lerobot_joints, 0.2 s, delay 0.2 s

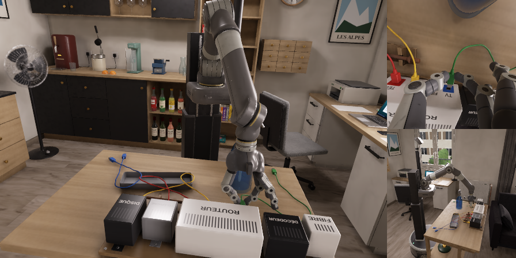R joints 17 54 15 87 -27 45 -86, 689 -61 875, 6 3 -100, 19 98 4, 9, tips 0 -17 175, 30 95 176, 0 16 177, -30 94 176. Torso joints 835. Base. Camera 1278 -367 1354, -91 21 -36, 21 98 4
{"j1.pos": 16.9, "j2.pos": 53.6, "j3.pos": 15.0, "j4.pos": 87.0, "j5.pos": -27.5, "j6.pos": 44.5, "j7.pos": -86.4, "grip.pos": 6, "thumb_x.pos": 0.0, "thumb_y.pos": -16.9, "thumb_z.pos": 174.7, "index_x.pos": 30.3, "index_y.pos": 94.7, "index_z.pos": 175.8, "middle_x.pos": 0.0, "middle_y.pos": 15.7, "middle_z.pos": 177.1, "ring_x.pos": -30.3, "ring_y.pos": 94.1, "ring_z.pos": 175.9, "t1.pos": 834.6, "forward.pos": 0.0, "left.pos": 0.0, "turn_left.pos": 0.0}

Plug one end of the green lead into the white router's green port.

{"j1.pos": 21.1, "j2.pos": 55.9, "j3.pos": 14.8, "j4.pos": 86.1, "j5.pos": -27.7, "j6.pos": 43.0, "j7.pos": -89.9, "grip.pos": 0, "thumb_x.pos": 0.0, "thumb_y.pos": 21.6, "thumb_z.pos": 150.6, "index_x.pos": 30.3, "index_y.pos": 94.8, "index_z.pos": 175.7, "middle_x.pos": 0.0, "middle_y.pos": -40.3, "middle_z.pos": 134.2, "ring_x.pos": -30.3, "ring_y.pos": 94.1, "ring_z.pos": 175.9, "t1.pos": 834.5, "forward.pos": 0.3, "left.pos": 0.0, "turn_left.pos": 0.0}
